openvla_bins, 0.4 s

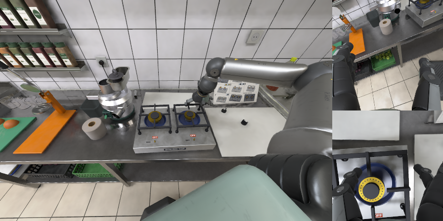R 195 -43 717, 3 34 94, 100 -8 0, 107, tips 0 -63 146, 23 103 129, 0 61 147, -23 102 129. L -528 266 176, 13 -24 96, 90 44 -1, 126, tips 0 76 145, 23 -74 147, 0 -74 147, -23 -74 147. Base. Head -24 45. Camera 1473, 0 -71 -71

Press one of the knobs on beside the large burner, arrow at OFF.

135 118 120 121 149 150 163 128 133 127 128 128 128 128 117 128 128 128 128 128 128 128 128 128 128 255 128 128 128 128 128 128 128 128 128 128 128 128 128 128 128 128 128
